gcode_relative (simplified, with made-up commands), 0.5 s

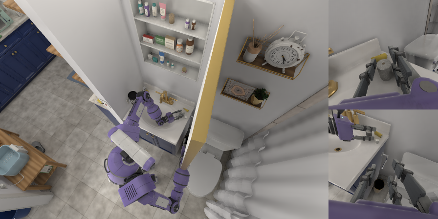R 539 77 924, 42 74 -53, 87 -50 -1, 42. L 585 382 890, 97 15 -19, 16 -99 0, 43. Camera 291 -248 2448, 8 42 -90, 95 -30 -6

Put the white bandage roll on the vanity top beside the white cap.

T2 G91 G1 X-7.6 Y-1.3 Z1.9 A0.0 B0.0 C0.0 S48.1
